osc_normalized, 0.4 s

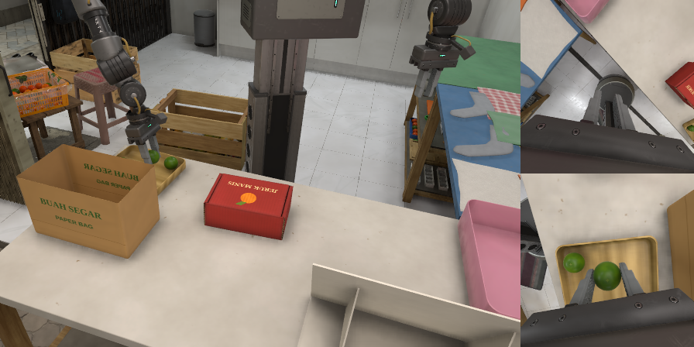R 246 -503 849, 17 18 -97, 87 -49 7, 43. L 459 220 1122, 0 0 -100, 2 -100 0, 22. Base. Camera 1322 -483 1533, -79 24 -57, 25 97 6

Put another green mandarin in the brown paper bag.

[0.076, -0.133, 0.307, 0.048, -0.063, -0.022, 0.29, 0.000, 0.000, 0.000, 0.000, 0.000, 0.000, 0.59, 0.000, 0.000, 0.000]
